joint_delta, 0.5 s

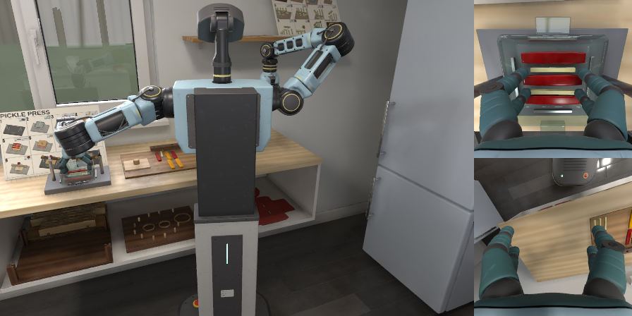R joints -6 136 28 126 -42 76 134, 348 -218 317, 0 0 -100, 0 100 0, 112, tips 19 -66 131, 19 66 131, -19 66 131, -19 -66 131. L joints 115 129 -120 104 -106 70 -94, 264 608 56, 24 7 -97, 27 -96 0, 72, tips 19 44 131, 19 -44 131, -19 -44 131, -19 44 130. Torso joints 748. Base. Camera -1097 62 656, 92 -9 -38, -10 -100 1

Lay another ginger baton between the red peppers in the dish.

R500500500500500499500500 L501501490497497490500502t500502500i500498500m500503500r500499501 B500500500
